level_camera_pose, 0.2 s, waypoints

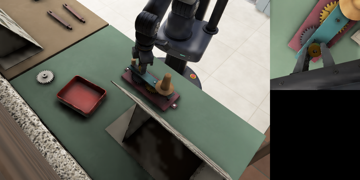R 69 680 600, 0 100 1, 20 1 -98, 27. Base. Camera 761, 5 81 58, 100 -6 0
R517670400500600501520501402027 B500500500

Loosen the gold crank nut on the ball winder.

R517670400500600501560501420022
